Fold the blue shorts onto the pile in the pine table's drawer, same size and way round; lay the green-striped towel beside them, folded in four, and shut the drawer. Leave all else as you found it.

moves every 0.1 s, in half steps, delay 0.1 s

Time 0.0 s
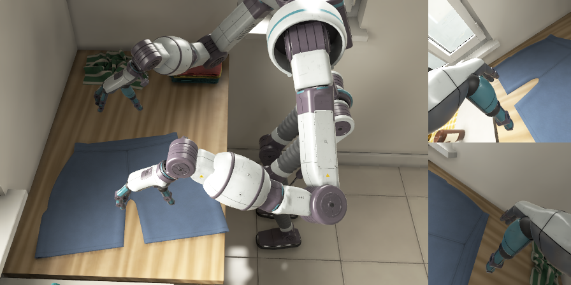C548 R414839600500600500400500500119t521486652i530630654m506630655e497840684 L449828487500600500600500500119t521513652i530370654m506370654e578819476

hold
B498500500
B492500500
B484500500
B475500500
B467500501
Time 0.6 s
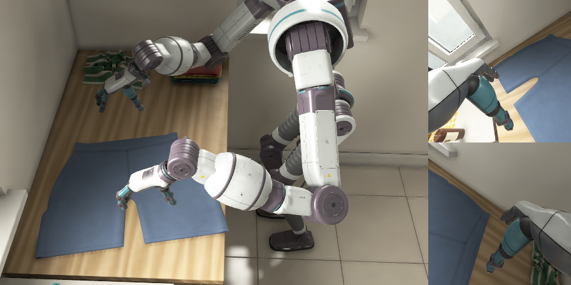C548 R416840600501600500400501500119t521486652i530630654m506630655e499840684 L451829487501600500600499500119t521513652i530370654m506370654e581819476

B459500501
B452500501
B445500500
B440500500
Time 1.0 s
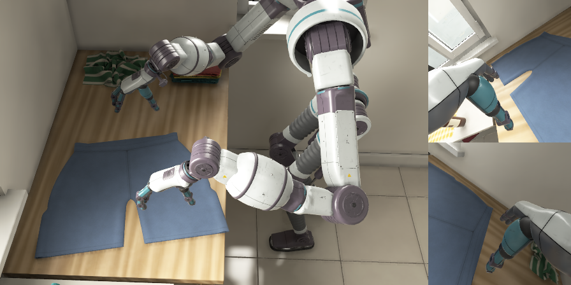C548 R432839600501600500400501500119t521486652i530630654m506630655e515840684 L467829486501600500600499500119t521513652i530370654m506370654e597819476

B435500500
B431500501
B427500501
B425500501
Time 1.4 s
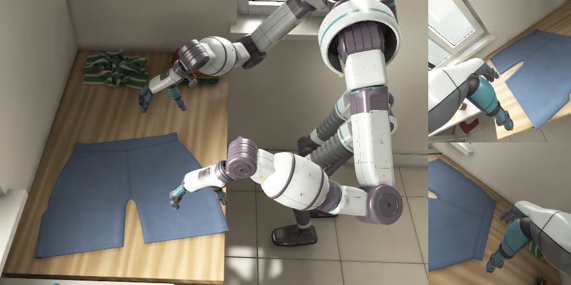C548 R458839600501600500400501500119t521486652i530630654m506630655e540840684 L493828486501600500600499500119t521513652i530370654m506370654e622819476

B423500501
B423500501
B423500501
B425500501
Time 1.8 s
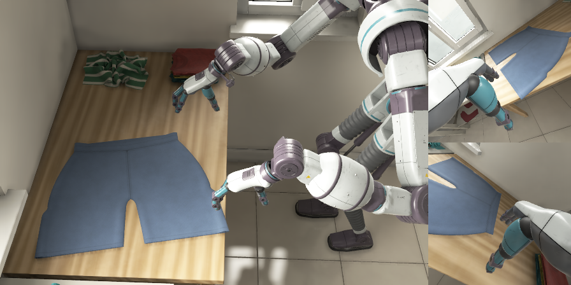C548 R489839599500600500400500499119t521486652i530630654m506630655e571840684 L524828486500600500600500500119t521513652i530370654m506370654e653819476

B427500501
B431500501
B435500500
B440500500
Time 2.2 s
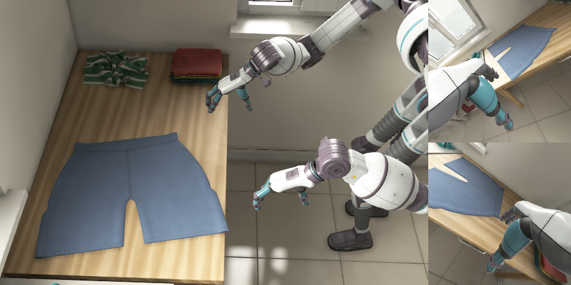C548 R519839599500600500400500499119t521486652i530630654m506630655e600840684 L554828486500600500600500501119t521513652i530370654m506370654e683819476

B446500501
B453500501
B460500501
B467500500
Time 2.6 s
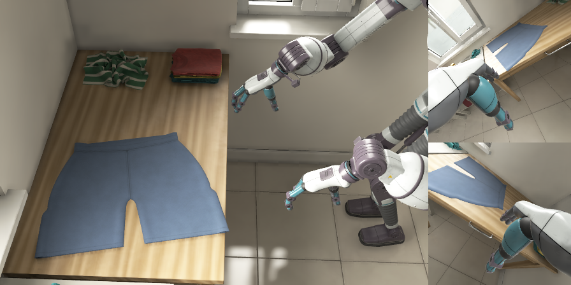C548 R541839599500600500400500499119t521486652i530630654m506630655e623840684 L577828486500600500600500501119t521513652i530370654m506370654e706819477

B475500500
B484500500
B492500500
hold
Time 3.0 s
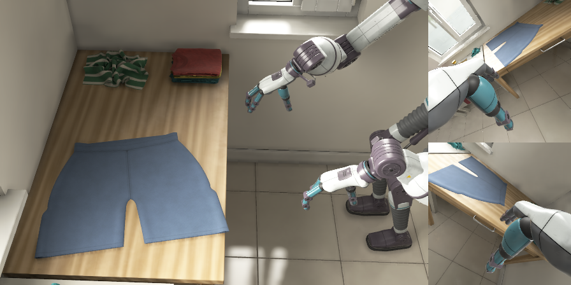C548 R552839599500600500400500499119t521486652i530630654m506630655e633840684 L588828486500600500600500501119t521513652i530370654m506370654e717819477

hold
hold
hold
hold
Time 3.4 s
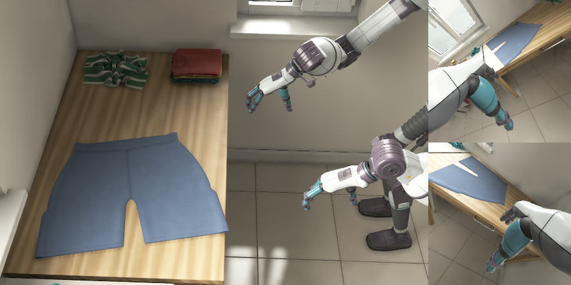C548 R552839599501600500400501499119t521486652i530630654m506630655e634840684 L588829486501600500600499501119t521513652i530370654m506370654e717819477

R503512499501500507500t500502501i500498501m500497500e499496522
R502528496499500513500t500506501i500494501m500494500e499494543
R502542496501500519500t500509501i500491501m500491500e512504545
R503546495499500522500t500510501i500491500m500490500e527516533
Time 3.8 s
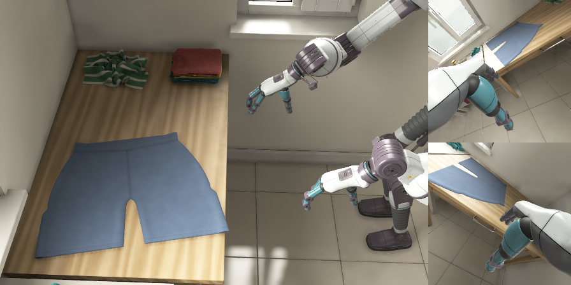C548 R552841598496600500400496499117t521489653i530626655m506627654e634839688 L588828486500600500600500501119t521513652i530370654m506370654e718819477

R506552494500502525500t500510500i500491500m500489500e539524528
R505556491501502528500t500510500i500490500m500489500
R502564492501500530500t500510500i500490500m500489500
R500568491500500532500t500510500i500490500m500490500
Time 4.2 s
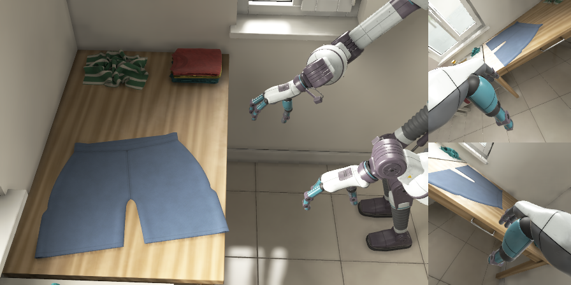C548 R552851597479598501402479500090t522503653i530613655m506613654e640843694 L588828486500600500600500501119t521513652i530370654m506370654e718819477

R499570493500500534500t500511500i500490500m500490500e549524523
R501500503500500500500t500510500i500489500m500489500
Rt500509500i500489500m500489500
R499500502t500509500i500489500m500489500
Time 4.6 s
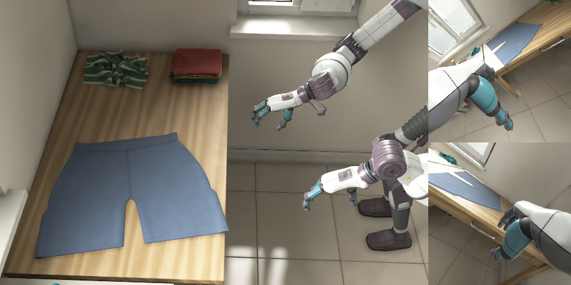C548 R552857596469595501405469500064t522516653i530600655m506600655e645846695 L588829486500600500600499501119t521513652i530370654m506370654e718819477

Rt500509500i500495500m500495500
Rt500498500m500499500
Rt500502499i500496499m500498499
Rt501510498i500490498m500494499
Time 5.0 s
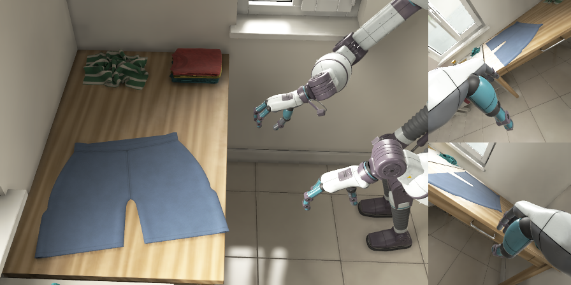C548 R552857596469595501405469500046t522524654i530591655m506591655e645846695 L588828486500600500600500501119t521513652i530370654m506370654e718819477

Rt500502500i500499500m500499500
Rt500501501m500500501
Ri500504501 L501498503502504501500
L502496505503508504500
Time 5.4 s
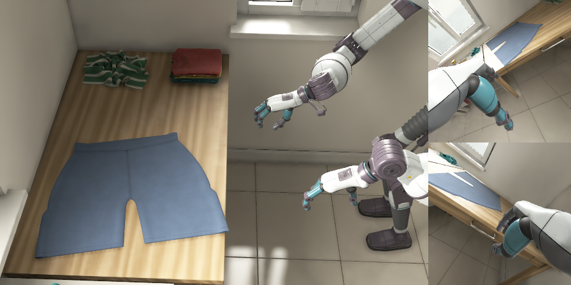C548 R552857596469595501405469500040t522527653i530587654m506588654e645846695 L588828486500600500600500501119t521513652i530370654m506370654e718819477

L503496511504514505500
L504496514504518505500
L504496514505522507500
L504496514507522508500
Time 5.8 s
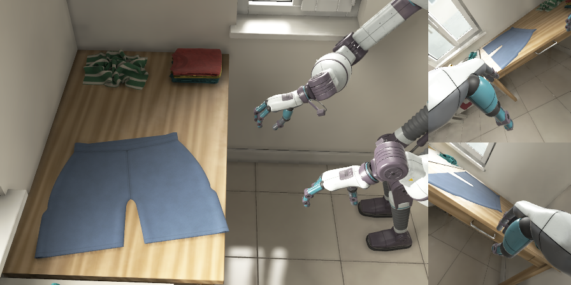C548 R552857596469595501405469500041t522527654i530588655m506588655e645846695 L588828487498600503600502492119t521513652i530370654m506370654e719819477

L503496515507524508500
L502494517507526508500
L504494518509530509500
L504494518511530509500
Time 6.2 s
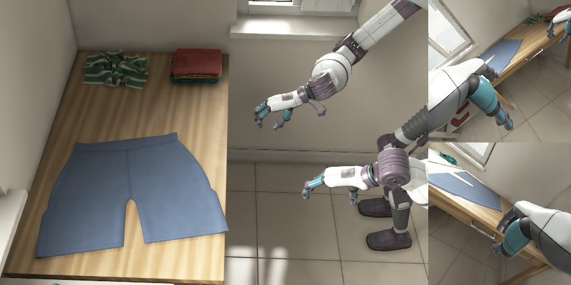C548 R552857596469595501405469500041t522527654i530588655m506588655e645846695 L589827490493599508597509475119t521513652i530370654m506370654e720820478

L504494518511532509500
L504494518509532509500
L505494521510532510500
L505494521510534510500
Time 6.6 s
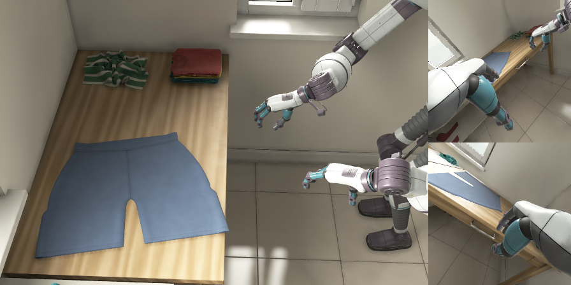C548 R552857596469595501405469500041t522527654i530588655m506588655e645846695 L589826494489598516588517456119t521513652i530370654m506370654e719821479

L505494521510534510500
L503494520510534510500
L502496522510534510500
L503496520510536510500
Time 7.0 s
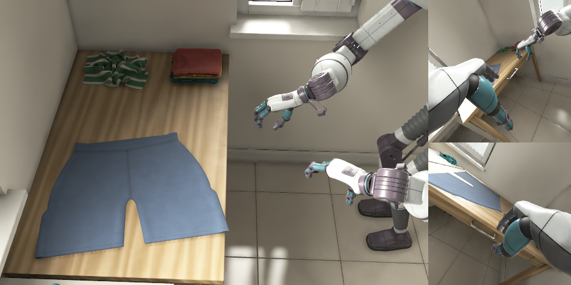C548 R552857596469595501405469500041t522527654i530588655m506588655e645846695 L590825499486596526573527438119t521513652i530370654m506370654e716823480

L503494520510534510500
L503494520510534508500
L503494520510532508500
L501494519509532509500
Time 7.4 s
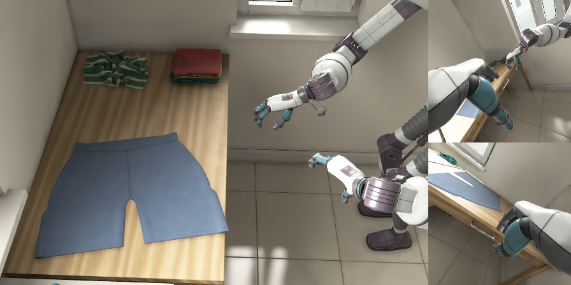C548 R552857596469595501405469500041t522527654i530588655m506588655e645846695 L590824503487592536554537425119t521513652i530370654m506370654e710824480

L503496520509532509500
L501496519509530509500
L502496517510528508500
L502496517508526507500
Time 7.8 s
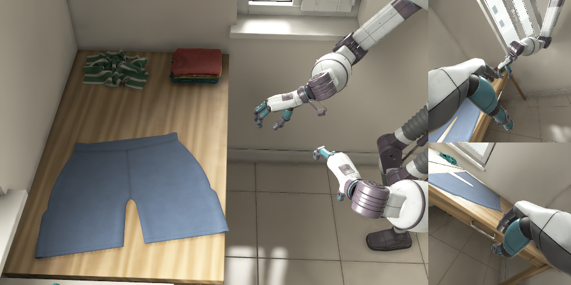C548 R552857596469595501405469500041t522527654i530588655m506588655e645846695 L591823507489589544533545417119t521513652i530370654m506370654e703824480

L500496516506524506500
L501496514506522506500
L501496514506520506500
L500496512504518505500e482492495
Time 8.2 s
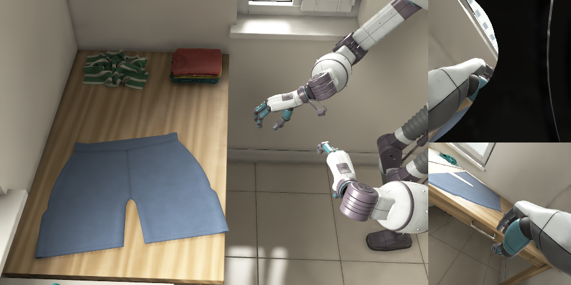C548 R552857596469595501405469500041t522527654i530588655m506588655e645846695 L591822510493586550517551415119t521513652i530370654m506370654e697824481

L500498509503512504500e490486490
hold
hold
L502498501500500500500
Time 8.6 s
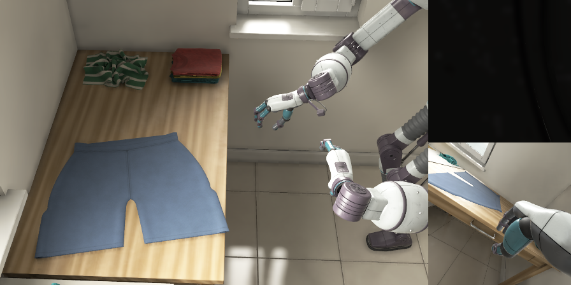C548 R552857596469595501405469500041t522527654i530588655m506588655e645846695 L591822512495585553508553416119t521513652i530370654m506370654e694822480

hold
hold
hold
L502500501
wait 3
B500501501
B500504501
B500509500
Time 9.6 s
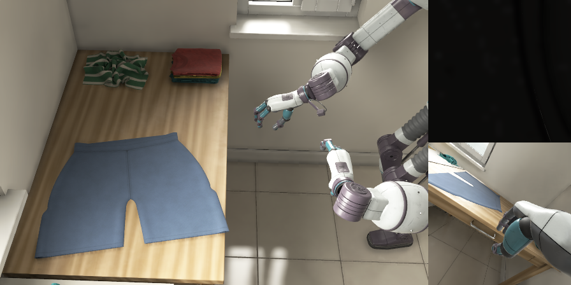C548 R552857596469595501405469499041t522527654i530588655m506588655e645846695 L592821512495585553508553416119t521513652i530370654m506370654e695822480

B500514500
B500518500
B500522500
B500527500
